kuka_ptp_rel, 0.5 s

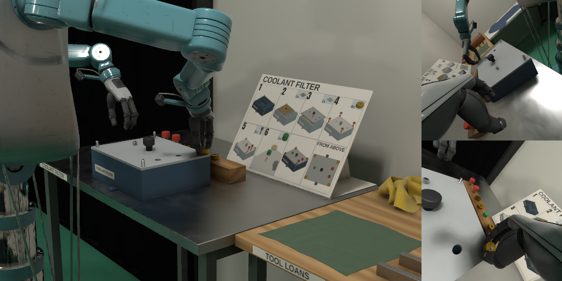R joints 79 37 -109 99 39 -39 57, 489 -114 107, 0 0 -100, 85 53 0, 19, tips 15 30 124, 24 61 124, 6 67 125. L joints 42 50 -50 91 90 -65 -57, 439 228 123, 0 0 -100, -16 99 0, 50, tips 15 -14 124, 22 -79 125, 4 -79 125. Torso joints 418. Base. Camera -445 -1349 511, 60 76 -24, 79 -62 0

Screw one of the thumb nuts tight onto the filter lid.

R: PTP_REL {A1 -4.38, A2 -1.56, A3 5.22, A4 2.04, A5 -7.19, A6 -13.34, A7 15.03}
R: GRIP(3.7)
R: SET_thumb({thumb_x 1.0, thumb_y 5.7, thumb_z -2.5})
R: SET_index({index_x -0.4, index_y -3.0, index_z -1.0})
R: SET_middle({middle_x 0.1, middle_y -3.2, middle_z -1.5})
L: PTP_REL {A1 0.01, A2 -0.01, A3 -0.02, A4 0.03, A5 -0.04, A6 0.01, A7 0.06}
L: GRIP(50.2)
